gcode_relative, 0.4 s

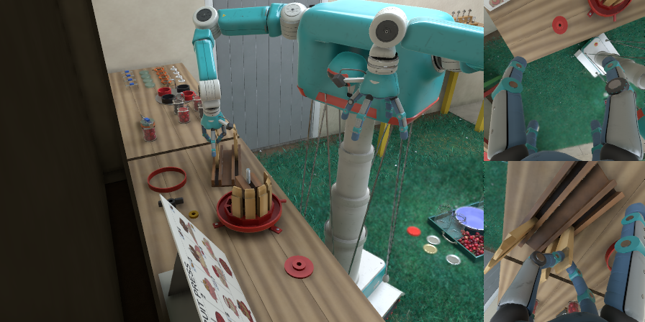R 345 -387 944, -11 -11 -99, 72 -69 0, 3, tips 0 -9 123, 94 0 110, 0 8 123, -94 0 110. L 400 242 1244, 1 1 -100, 0 -100 -1, 126, tips 0 73 123, 73 0 123, 0 -73 123, -73 0 123. Base. Camera 1166 615 1664, -58 -61 -53, -71 70 -3

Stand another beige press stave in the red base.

T1 G91 G1 X2.6 Y2.5 Z32.7 A0.0 B0.1 C-1.5 S0.0
T1 M100 (thumb) 0.0 1.9 -1.4
T1 M100 (index) -4.9 0.0 4.1
T1 M100 (middle) 0.0 -2.9 -1.7
T1 M100 (ring) 7.6 0.0 5.3
